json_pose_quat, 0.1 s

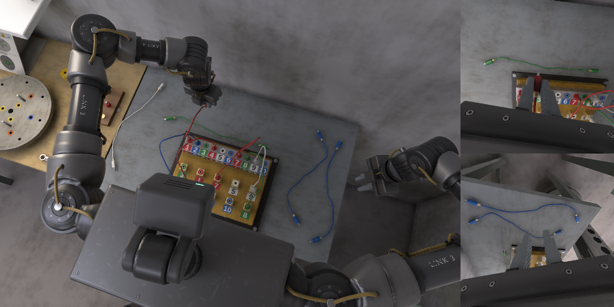R 412 -380 197, -13 28 -95, -91 -42 0, 21. L 526 175 208, 4 0 -100, -14 -99 0, 13. Base. Camera 83 -101 1238, 27 13 -95, 31 -95 -4
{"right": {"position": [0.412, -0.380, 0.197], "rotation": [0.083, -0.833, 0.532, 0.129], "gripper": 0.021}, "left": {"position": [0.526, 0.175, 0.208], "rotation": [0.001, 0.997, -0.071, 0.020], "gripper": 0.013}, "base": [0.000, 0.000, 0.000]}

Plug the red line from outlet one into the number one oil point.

{"right": {"position": [0.412, -0.380, 0.198]}, "left": {"position": [0.500, 0.150, 0.214], "rotation": [-0.009, 0.990, -0.132, -0.047], "gripper": 0.000}}
